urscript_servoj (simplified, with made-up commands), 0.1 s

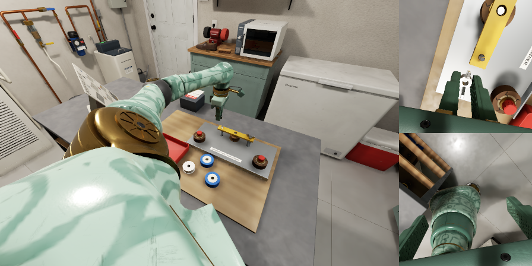R joints 79 46 -80 124 -139 117 -142, 374 -172 164, 0 0 -100, 0 -100 0, 110. L joints 51 68 -42 66 110 -108 -24, 442 591 112, 1 -2 -100, -77 -64 1, 16. Torso joints 391. Base. Head 64 42. Camera 85 75 574, 32 66 -68, 90 -44 0
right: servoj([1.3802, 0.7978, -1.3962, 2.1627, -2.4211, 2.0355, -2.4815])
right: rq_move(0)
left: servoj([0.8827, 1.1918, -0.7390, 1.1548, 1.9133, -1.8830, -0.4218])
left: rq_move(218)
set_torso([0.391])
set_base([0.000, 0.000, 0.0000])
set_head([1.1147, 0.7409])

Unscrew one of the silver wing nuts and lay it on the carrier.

left: servoj([0.8503, 1.1526, -0.7391, 1.0497, 1.8422, -1.7824, -0.4028])
left: rq_move(255)
